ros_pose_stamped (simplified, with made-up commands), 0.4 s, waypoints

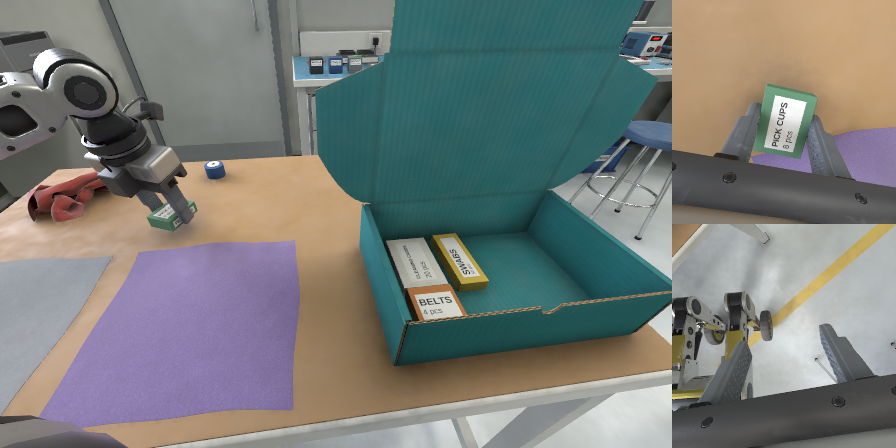R 260 -338 169, 0 1 -100, 14 -99 -1, 69. L 356 439 41, 20 2 -98, 12 -99 0, 44. Base. Head 24 39. Camera 118 35 323, 71 32 -63, 41 -91 0
right_pose: {position: {x: 0.2599, y: -0.3382, z: 0.1692}, orientation: {x: -0.998, y: -0.069, z: 0.001, w: 0.004}}
right_gripper: {position: 0.0688}
left_pose: {position: {x: 0.3558, y: 0.4389, z: 0.0407}, orientation: {x: -0.993, y: -0.058, z: -0.101, w: 0.006}}
left_gripper: {position: 0.0439}
base: {forward: 0.0000, left: 0.0000, turn_left: 0.000}
head: {pan: 0.419, tilt: 0.679}

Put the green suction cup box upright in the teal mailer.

right_pose: {position: {x: 0.2598, y: -0.3383, z: 0.1692}, orientation: {x: -0.998, y: -0.069, z: 0.001, w: 0.004}}
left_pose: {position: {x: 0.3271, y: 0.3092, z: 0.1098}, orientation: {x: -0.993, y: -0.060, z: -0.100, w: 0.008}}
left_gripper: {position: 0.0414}
head: {pan: 0.416, tilt: 0.679}
